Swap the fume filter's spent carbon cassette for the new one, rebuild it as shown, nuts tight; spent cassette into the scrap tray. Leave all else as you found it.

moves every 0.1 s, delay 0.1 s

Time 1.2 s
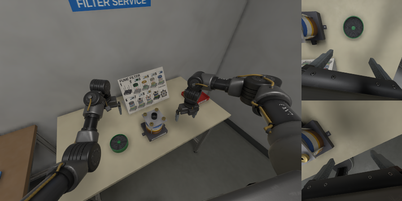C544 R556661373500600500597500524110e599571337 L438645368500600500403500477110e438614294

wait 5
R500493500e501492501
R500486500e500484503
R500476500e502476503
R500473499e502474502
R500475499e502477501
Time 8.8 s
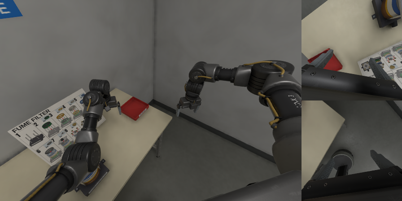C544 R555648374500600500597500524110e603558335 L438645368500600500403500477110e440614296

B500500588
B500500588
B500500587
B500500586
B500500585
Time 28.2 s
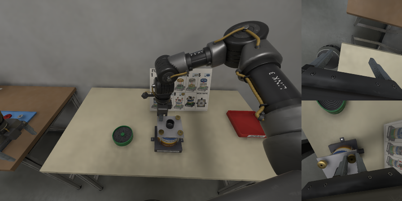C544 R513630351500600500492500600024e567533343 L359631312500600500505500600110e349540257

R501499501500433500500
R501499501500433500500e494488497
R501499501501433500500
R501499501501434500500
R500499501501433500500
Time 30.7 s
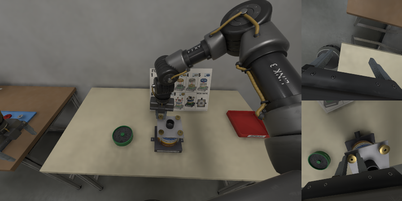C544 R513630352500600500599500488034e561523340 L359631312500600500505500600110e349540257

hold
R500500499500513500500
R501500500500537501500
R501500500500557501500
R501501500500565500500e506509503
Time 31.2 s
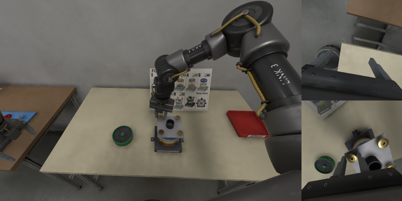C544 R513629352500600500591500459033e562523341 L359631312500600500505500600110e349540257

R500501500500566500500
R500500500500566500500
R500500500500566500500
R501500500500567500500e504509502
R500500500500567500500
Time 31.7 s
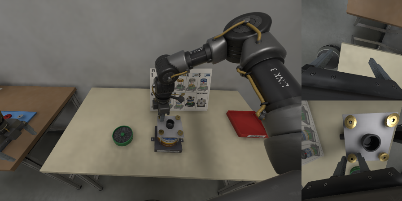C544 R513630352500600500504500400033e565529342 L359631312500600500505500600110e349540257

R500500500500566500500
R500501499500566500500
R500500500500566500500
R500500500500566500500e504509502
R500500500500567500500
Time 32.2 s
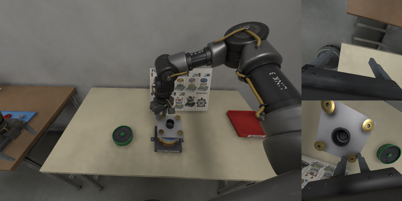C544 R513629352500600500412500453033e568534343 L359630312500600500505500600110e349540257

R500501500500567500500
R500501500500566500500e502505501
R500500500500565500500e498495499
R500500499500566500500
R500500499500567500500e500501500
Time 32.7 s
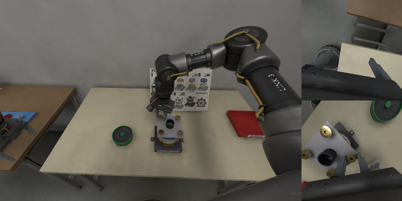C544 R513630352500600500419500558033e568536344 L358630312500600500505500600110e348540256

R501500500500567500500e500499500
R501500500500566500500
R500500500500566500500e502504501
R500501500500566500500e500499500
R500500500500566500500e500498500
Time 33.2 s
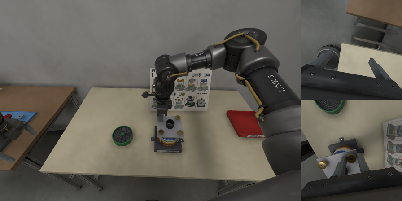C544 R513630352500600500517500598033e569537344 L359631312500600500505500600110e349540257

R500499499500553500480
R500500499500530501500
hold
hold
hold
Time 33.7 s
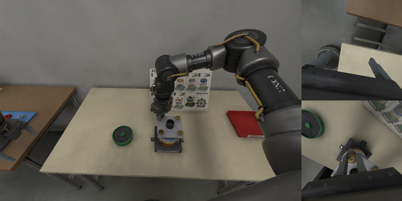C544 R513630352500600501569500572024e569538344 L359631312500600500505500600110e349540257

hold
R501500500500486500500
R501500500500463500500e496491498
R501500500500443500500
R501500500500435500500
R501500501500433499500
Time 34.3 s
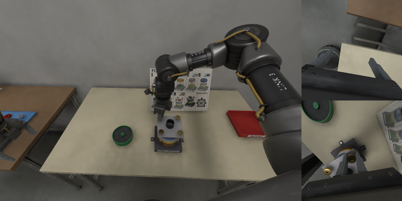C544 R513630352499600500524500597024e568535344 L359630312500600500505500600110e349540257

R501500501500433499500e494488498
R501500501500434500500
R501499501500433500500
R501499501501434500500e494488497
R501499501501434500500
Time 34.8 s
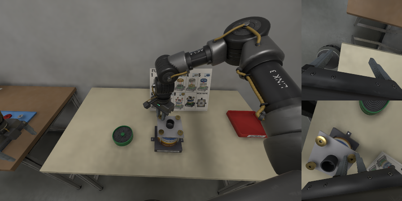C544 R513630351500600500423500563024e567531343 L359631312500600500505500600110e349540257

R501499501501434500500
R501499501501433500500e493487496
R500499501501433500500e496493498
R500499501501434500500
R500499501500434500500
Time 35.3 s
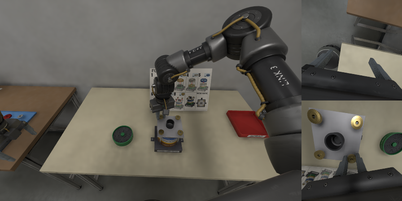C544 R513630351500600500409500458024e564526342 L359631312500600500505500600110e349540257

R500499501500434500500e502500500
R500498501500433500500
R500498501500433500500e502500500
R500498501500434500500e502500500
R500498501500434500500
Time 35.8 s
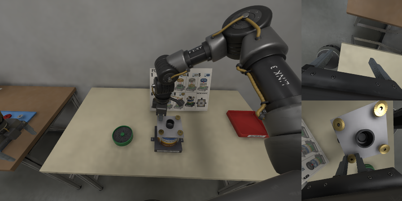C544 R513630351500600500498500400024e563525341 L359630312500600500505500600110e349540257

R500498501500434500500e502500500
R500498501500433500500
R500498500500433500500
R500498500500433500500
R500498500500447500500
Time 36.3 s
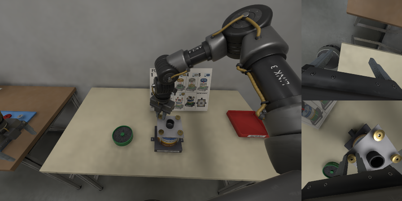C544 R513629351500600500589500455024e563525341 L359630312500600500505500600110e349540257

R500498500500471500500
hold
hold
hold
R500498500500500500510
R500498500500500500509
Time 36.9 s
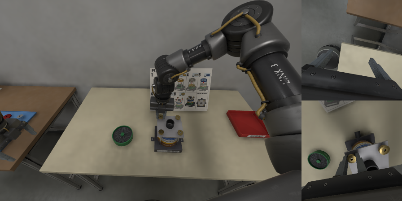C544 R513629351500600500600500490024e562523340 L359630312500600500505500600110e349540256

hold
hold
R501500500500514500500
R501500500500537500500
R501500500500557500500
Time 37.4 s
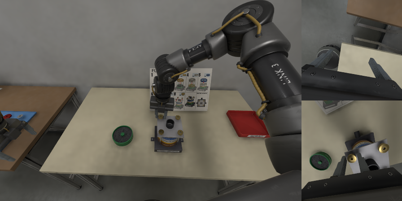C544 R513629352500600500598500479033e562523341 L359630312500600500505500600110e349540257

R500501500500565500500
R500501500500567501500e506510503
R500500500500566501500
R500500499500566500500
R500501499500567500500
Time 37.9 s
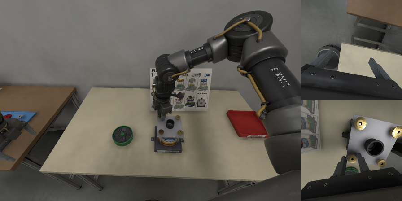C544 R513629352500600500527500404033e565528342 L359630312500600500505500600110e349540257

R500500500500566500500
R500500500500567500500e504509502
R500500500500567500500
R500501500500566500500
R500500500500566500500
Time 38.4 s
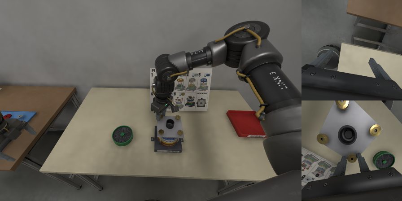C544 R513629352500600500425500434033e567533343 L359630312500600500505500600110e349540257

R501500500500566500500e504509502
R500500500500567500500e501503501
R500500500500566500500e499498500
R500501499500567500500e500501500
R500500499500566500500e501501500
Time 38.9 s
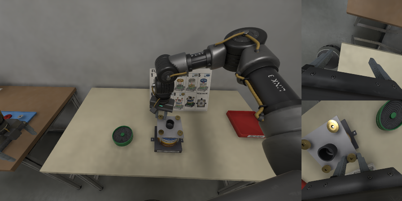C544 R513630352500600500408500539033e568537344 L358631312500600500505500600110e348540257

R500500499500567500500e498496499
R500500500500567500500
R500500500500566500500e500501500
R500500500500566500500e501499500
R500500500500567501500
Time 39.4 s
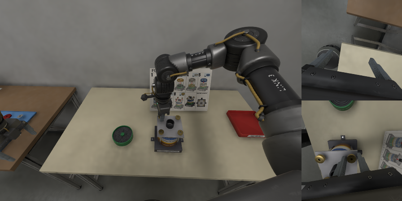C544 R513629352500600500494500600033e568537344 L359630312500600500505500600110e349540257

R500500500500567501500e503504501
R501501500499553500480e500499500
R501500500499530500500
hold
hold
